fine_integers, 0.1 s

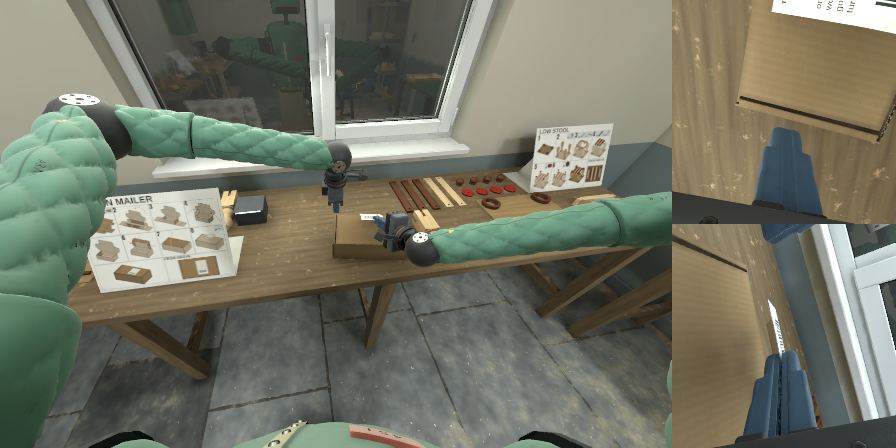R 693 -137 166, 86 41 -30, 34 -2 94, 0. L 754 -2 162, 14 0 -99, -99 3 -14, 0. Base. Head 0 43. Camera 147 -2 664, 73 0 -69, 0 -100 0
69257,-13703,16571,13045,17325,14022,14,75419,-239,16212,-21124,21877,-1518,0,0,0,0,4,7495

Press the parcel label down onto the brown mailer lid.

69489,-13618,14987,13055,17314,14038,0,75419,-268,16209,-21125,21877,-1526,0,0,3,2,9,7491
